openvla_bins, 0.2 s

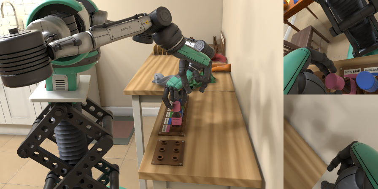R 151 -17 782, 7 93 36, 99 -10 7, 11, tips 15 29 124, 15 65 126, 6 44 74, -10 40 66, -21 39 60. L 129 36 1042, 6 93 36, 96 -15 23, 34, tips 16 -21 124, 24 -70 125, 6 -70 125, -10 -41 64, -21 -40 57. Camera 524, -7 -93 -35

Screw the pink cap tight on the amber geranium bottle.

128 128 128 128 128 128 27 128 128 128 128 128 128 128 128 128 128 128 128 128 128 128 128 128 128 128 128 128 98 127 128 128 128 128 128 128 128 128 128 128 129 128 128 129
